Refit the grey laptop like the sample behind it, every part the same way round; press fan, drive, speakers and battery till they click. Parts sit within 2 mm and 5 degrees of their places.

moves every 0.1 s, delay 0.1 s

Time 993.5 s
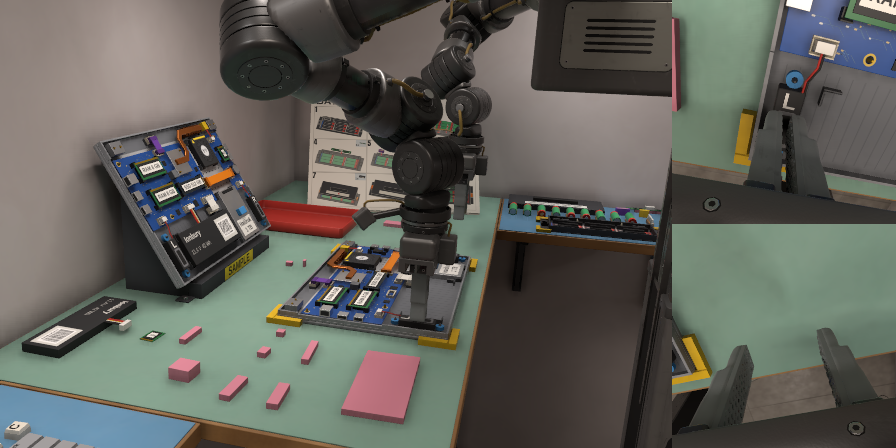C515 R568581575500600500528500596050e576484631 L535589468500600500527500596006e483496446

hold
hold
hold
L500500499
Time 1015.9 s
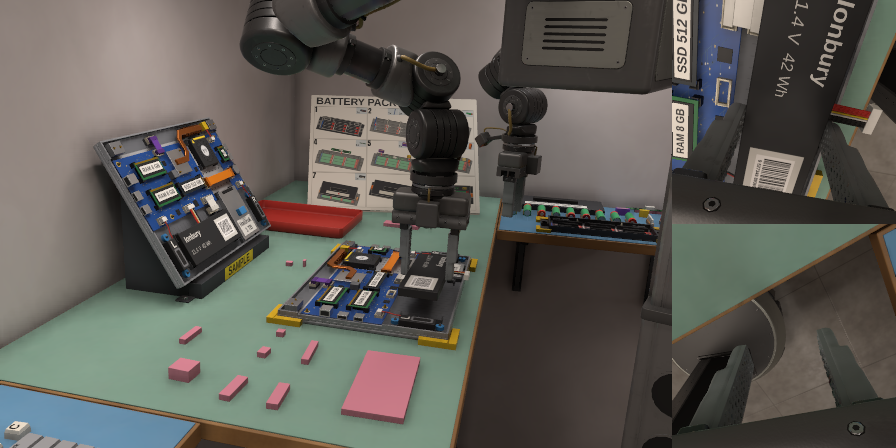C515 R596581582500600500552500585050e619484633 L542584494500600500596500471058e485494491

L506505510
L503502505501488500500
L501501502501467500500
L500500500500451500500
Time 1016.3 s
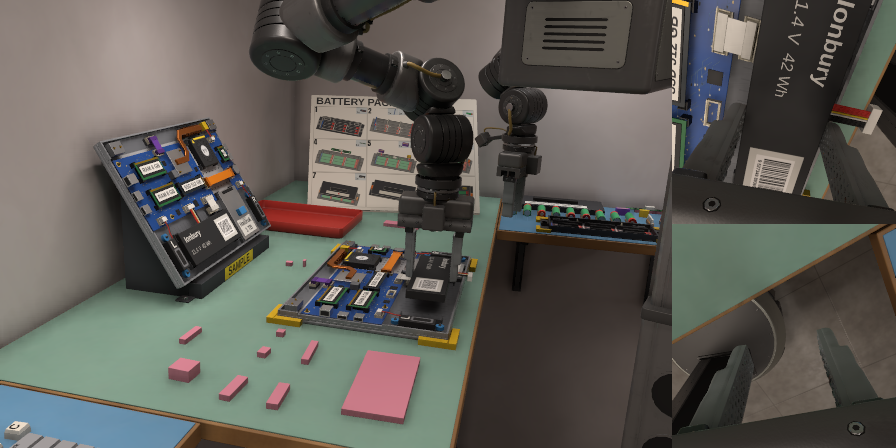C515 R596581582500600500552500585050e619484633 L544586497500600500599500489058e487496491

L500499499500444500500e500497502
L500499500500442500500e502489508
L500499500500443500500
L500499500500443500500
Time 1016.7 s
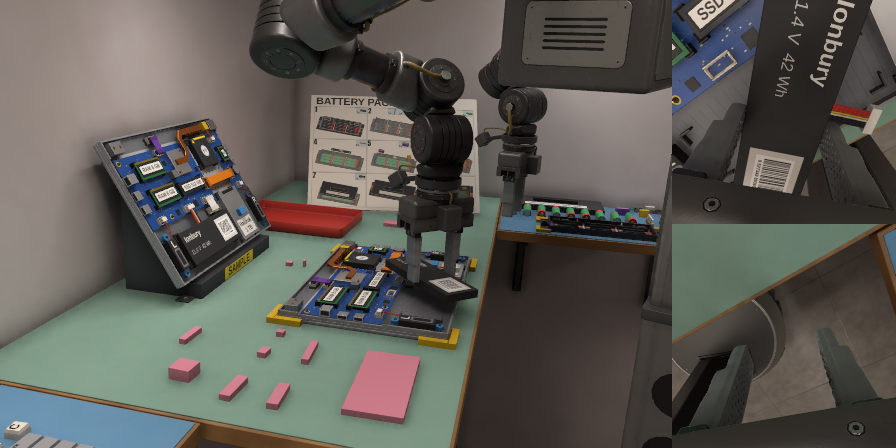C515 R596581582500600500552500585050e619484633 L544586497500600500579500562058e487494493

L500499500500443500500e499503498
L500500499500442500500
L500500499500442500500
L500499500500442500500e500501499
